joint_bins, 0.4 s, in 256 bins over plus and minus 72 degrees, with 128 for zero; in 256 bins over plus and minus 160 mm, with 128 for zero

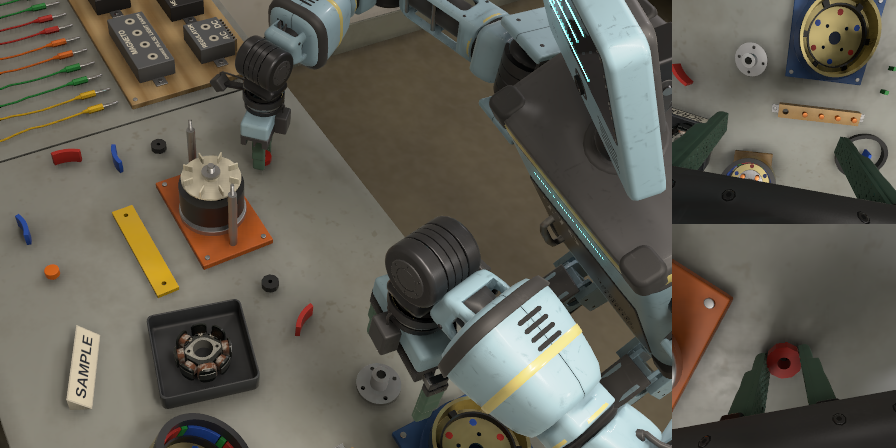R joints 121 81 -96 110 87 -83 -114, 442 -453 17, 0 0 -100, -60 -80 1, 30. L joints 140 30 -85 100 -73 100 -107, 486 112 217, 1 -1 -100, 0 100 -1, 110. Torso joints 317. Base. Camera 810 479 1029, -32 -56 -76, -91 40 9

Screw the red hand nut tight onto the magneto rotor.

134 127 135 128 133 116 113 36 128 128 128 128 128 128 128 255 128 128 128 128
